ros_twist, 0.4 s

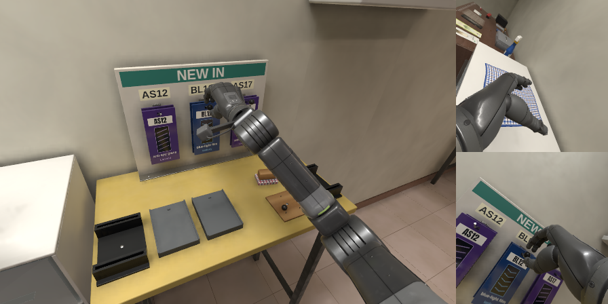R 687 -245 256, 82 1 -57, 57 0 82, 19, tips 15 30 124, 24 63 125, 6 64 126, -10 40 66, -22 39 59. L 594 319 220, 98 -1 -18, -1 -100 1, 96, tips 15 12 123, 21 -105 124, 4 -106 126, -13 -107 122, -28 -105 102. Base. Head -24 29. Camera 125 -37 502, 75 -36 -56, -40 -91 4

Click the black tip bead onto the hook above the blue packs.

right_twist: {linear: {x: -0.007, y: -0.002, z: 0.004}, angular: {x: 0.00, y: 0.00, z: 0.00}}
right_gripper: {position: 0.016}
right_thumb: {thumb_x: -0.001, thumb_y: 0.008, thumb_z: 0.000}
right_index: {index_x: 0.000, index_y: -0.005, index_z: 0.000}
right_middle: {middle_x: 0.001, middle_y: -0.009, middle_z: -0.001}
right_ring: {ring_x: 0.000, ring_y: 0.000, ring_z: 0.000}
right_little: {little_x: 0.000, little_y: 0.000, little_z: 0.000}
left_twist: {linear: {x: 0.000, y: 0.000, z: 0.000}, angular: {x: 0.00, y: 0.00, z: 0.00}}
left_gripper: {position: 0.096}
left_thumb: {thumb_x: 0.000, thumb_y: 0.000, thumb_z: 0.000}
left_index: {index_x: 0.000, index_y: 0.000, index_z: 0.000}
left_middle: {middle_x: 0.000, middle_y: 0.000, middle_z: 0.000}
left_ring: {ring_x: 0.000, ring_y: 0.000, ring_z: 0.000}
left_little: {little_x: 0.000, little_y: 0.000, little_z: 0.000}
cmd_vel: {linear: {x: 0.000, y: 0.000}, angular: {z: 0.000}}
head: {pan: 0.00, tilt: 0.00}
